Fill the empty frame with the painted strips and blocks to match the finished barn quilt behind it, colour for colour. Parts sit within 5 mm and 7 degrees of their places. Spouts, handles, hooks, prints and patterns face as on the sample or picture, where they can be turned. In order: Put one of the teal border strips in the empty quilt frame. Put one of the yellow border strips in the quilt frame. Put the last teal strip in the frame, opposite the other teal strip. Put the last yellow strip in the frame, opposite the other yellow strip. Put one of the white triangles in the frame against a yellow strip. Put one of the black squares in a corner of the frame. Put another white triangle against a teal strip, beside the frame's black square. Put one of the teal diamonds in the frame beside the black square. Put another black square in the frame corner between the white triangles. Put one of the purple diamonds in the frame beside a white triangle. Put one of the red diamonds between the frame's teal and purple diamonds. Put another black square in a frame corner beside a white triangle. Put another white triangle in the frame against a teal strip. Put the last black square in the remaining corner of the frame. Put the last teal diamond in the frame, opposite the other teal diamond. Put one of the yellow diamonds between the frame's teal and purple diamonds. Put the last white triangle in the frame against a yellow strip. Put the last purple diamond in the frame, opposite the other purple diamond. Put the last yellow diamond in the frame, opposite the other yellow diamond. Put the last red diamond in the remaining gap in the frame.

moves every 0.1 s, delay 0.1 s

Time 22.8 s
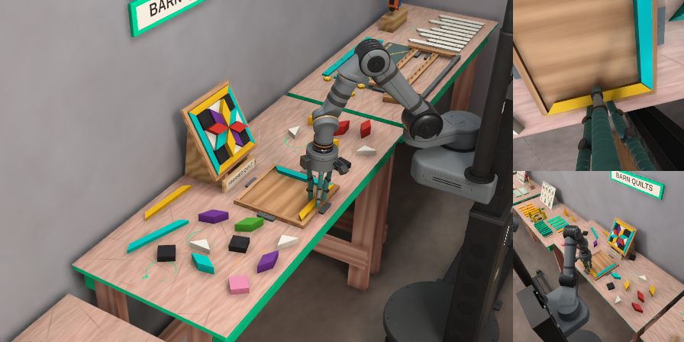C534 R550834716497600502502498600035e583711719

R500500500500500499507
hold
hold
hold
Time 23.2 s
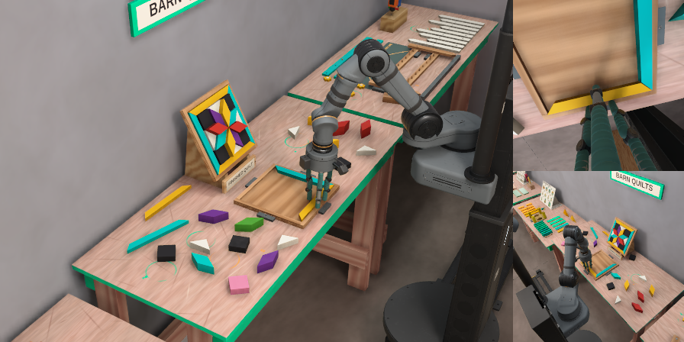C534 R550834716498600502502498600042e583711719

hold
R500497500
R500492500
R500485500
R500480500
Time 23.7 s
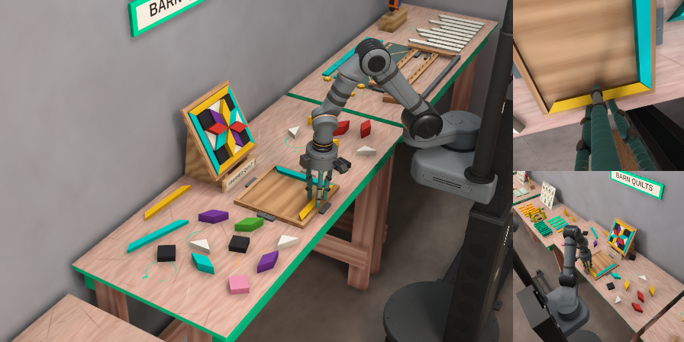C534 R550833716498600502502498600042e584710720

R500479500
R500481500
R500487500500500500500
R500493500
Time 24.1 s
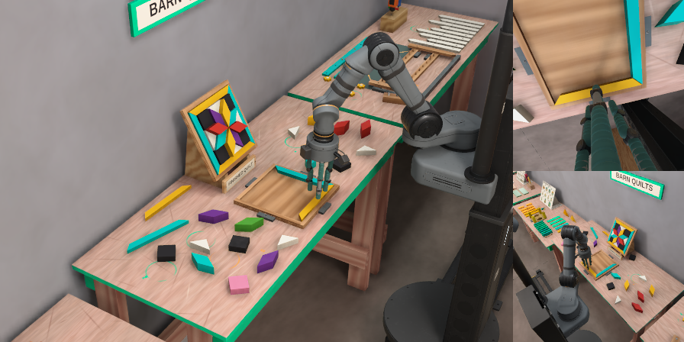C534 R550824716497600502502498600042e590706721

R500497500
hold
hold
hold
B500504500
